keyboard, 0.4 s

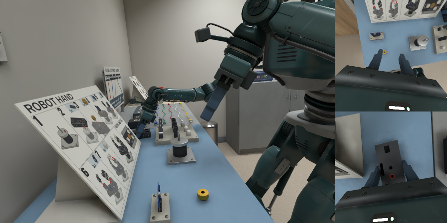R -166 282 821, -49 87 -9, -18 0 98, 58. L 82 95 389, -47 87 15, 31 0 95, 46. Base. Camera 301, -2 22 97, 100 8 0

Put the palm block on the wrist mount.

R> r10 q2 x10
